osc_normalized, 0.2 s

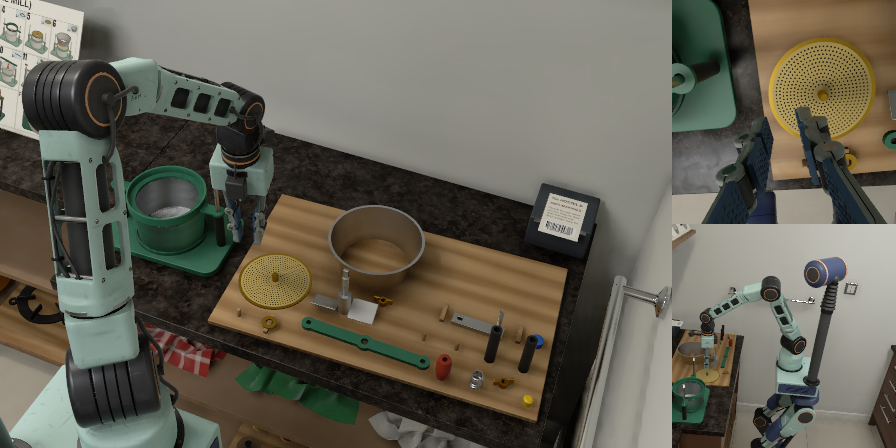R 479 42 949, 2 0 -100, 21 -98 0, 25. Base. Camera -432 -477 2013, 66 25 -71, 38 -92 2

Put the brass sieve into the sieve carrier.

[0.011, -0.207, -0.136, 0.008, 0.022, -0.151, 0.64, 0.000, 0.000, 0.000]
